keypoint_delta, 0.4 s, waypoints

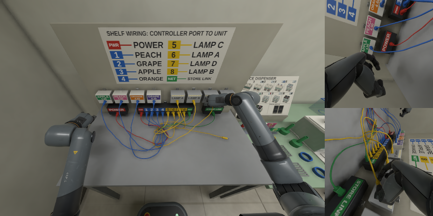R 304 457 519, 14 65 75, -99 8 11, 1, tips 17 33 107, 25 56 109, 6 45 63, -14 43 57. L -414 480 355, -52 81 27, -23 18 -96, 16, tips 17 -24 108, 26 -68 109, 6 -44 75, -13 -40 66. Base. Camera 622, 0 70 72, 100 0 0

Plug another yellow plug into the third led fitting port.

R500501512496498502505498502t504520490i499481486m500501499r500500499 L500501501500499500500499500t500501500i500501500m500500500r500500500 B500500500
